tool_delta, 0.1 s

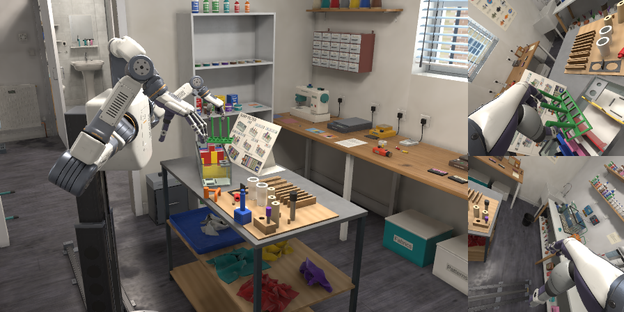R -150 344 1161, 0 100 0, 100 0 0, 96, tips 15 -12 123, 21 106 124, 4 106 125, -13 107 122, -28 104 102. L -98 553 2216, 3 99 11, -98 1 18, 34, tips 15 -11 125, 15 -76 125, 7 -45 62, -10 -43 56, -22 -42 51. Base. Camera 869, 0 33 95, 100 1 0

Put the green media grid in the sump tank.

R500500500t500500500 L521515497497501483485t501481498i502518497m500500500r500501500l501501500 B500500500
